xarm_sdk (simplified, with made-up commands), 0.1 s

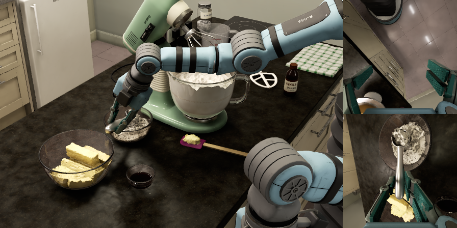R 557 -499 99, 29 -32 -90, -58 69 -43, 23. L 552 212 230, 0 0 -100, 0 100 0, 120. Camera 826 568 809, -31 -79 -53, -93 37 0
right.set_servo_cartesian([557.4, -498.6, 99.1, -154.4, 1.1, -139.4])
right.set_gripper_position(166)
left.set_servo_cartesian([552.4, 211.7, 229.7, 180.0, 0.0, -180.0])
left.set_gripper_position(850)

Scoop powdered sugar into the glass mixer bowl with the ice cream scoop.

right.set_servo_cartesian([549.3, -490.0, 101.8, -158.2, -3.3, -131.3])
right.set_gripper_position(6)
left.set_servo_cartesian([552.0, 211.9, 229.8, 180.0, 0.0, -180.0])
